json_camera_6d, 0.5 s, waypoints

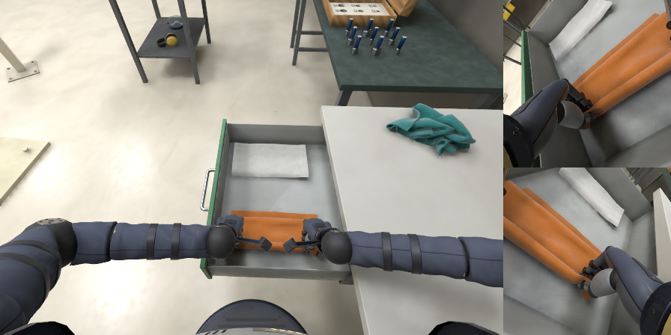R 171 234 734, -1 69 72, -3 -72 69, 4, tips 16 30 125, 22 52 126, 3 48 126, -13 47 122, -27 49 110. L -45 226 737, -1 70 72, -12 71 -69, 3, tips 17 -33 125, 21 -52 126, 1 -51 126, -13 -47 121, -28 -49 109. Base. Head 0 54. Camera 1407, 0 -59 -81
{"right": {"position": [0.171, 0.234, 0.734], "rotation": [-1.000, 0.014, -0.026, -0.028, -0.720, 0.693], "gripper": 0.004, "thumb": [0.016, 0.030, 0.125], "index": [0.022, 0.052, 0.126], "middle": [0.003, 0.048, 0.126], "ring": [-0.013, 0.047, 0.122], "little": [-0.027, 0.049, 0.110]}, "left": {"position": [-0.045, 0.226, 0.737], "rotation": [0.993, 0.088, -0.077, -0.116, 0.711, -0.693], "gripper": 0.003, "thumb": [0.017, -0.033, 0.125], "index": [0.021, -0.052, 0.126], "middle": [0.001, -0.051, 0.126], "ring": [-0.013, -0.047, 0.121], "little": [-0.028, -0.049, 0.109]}, "base": [0.000, 0.000, 0.000], "head": [0.000, 0.942]}

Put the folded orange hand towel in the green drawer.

{"right": {"position": [0.170, 0.257, 0.726], "rotation": [-0.999, 0.018, -0.027, -0.032, -0.698, 0.715], "gripper": 0.000, "thumb": [0.020, 0.076, 0.103], "index": [0.018, 0.026, 0.113], "middle": [0.005, 0.036, 0.119], "ring": [-0.013, 0.047, 0.122], "little": [-0.027, 0.049, 0.110]}, "left": {"position": [-0.048, 0.249, 0.729], "rotation": [0.993, 0.084, -0.081, -0.117, 0.688, -0.716], "gripper": 0.000, "thumb": [0.020, -0.076, 0.103], "index": [0.018, -0.027, 0.113], "middle": [0.005, -0.039, 0.119], "ring": [-0.013, -0.047, 0.121], "little": [-0.027, -0.049, 0.109]}, "base": [0.000, 0.000, 0.000], "head": [0.000, 0.940]}
